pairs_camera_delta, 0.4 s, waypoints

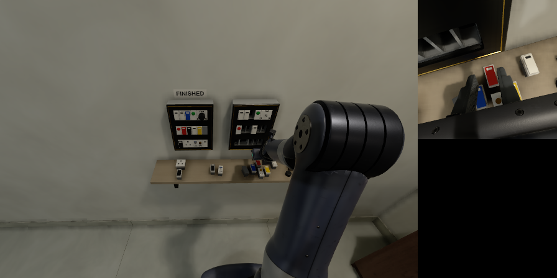R 246 81 776, 9 19 98, 100 -6 -8, 31. Base. Camera 1459, 0 -77 -64

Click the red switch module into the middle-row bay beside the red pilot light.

position x=+6 y=+26 z=+40 rotation rx=-9.8 ry=-4.6 rz=+2.9 | base forward=+0 left=+0 turn_left=+0.0
